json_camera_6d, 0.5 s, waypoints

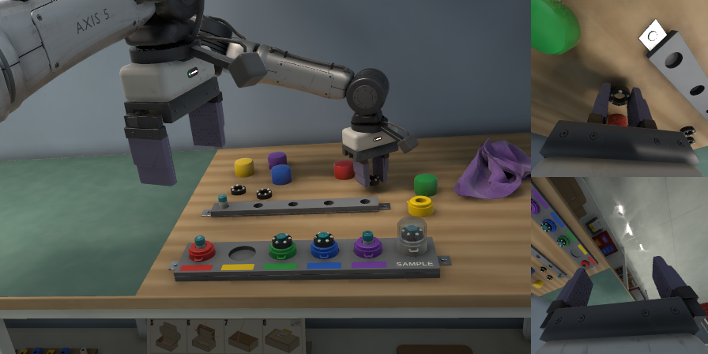R -86 -26 595, 11 91 41, -40 41 -82, 94. L 210 -2 1108, 11 91 41, -92 25 -31, 29. Base. Camera 500, -11 -91 -41
{"right": {"position": [-0.086, -0.026, 0.595], "rotation": [0.908, 0.074, -0.413, -0.405, 0.414, -0.815], "gripper": 0.094}, "left": {"position": [0.210, -0.002, 1.108], "rotation": [0.383, 0.340, -0.859, -0.917, 0.252, -0.309], "gripper": 0.029}, "base": [0.000, 0.000, 0.000]}

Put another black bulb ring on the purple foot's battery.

{"right": {"position": [-0.086, -0.026, 0.595], "rotation": [0.908, 0.074, -0.413, -0.405, 0.414, -0.815], "gripper": 0.094}, "left": {"position": [0.185, -0.005, 0.999], "rotation": [0.313, 0.359, -0.879, -0.943, 0.226, -0.244], "gripper": 0.027}, "base": [0.000, 0.000, 0.000]}
